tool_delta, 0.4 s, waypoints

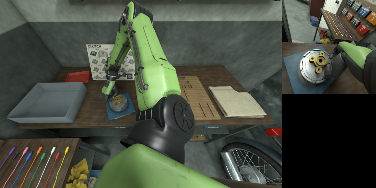R -192 536 383, 11 99 -2, -59 5 -81, 11, tips 17 29 106, 17 66 108, 6 43 74, -10 40 66. Base. Head -66 52. Camera 627, 0 79 61, 100 0 0

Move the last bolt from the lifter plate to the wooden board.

R500500500500500500492t501505500i502491499m500500500r500500500 B500500500
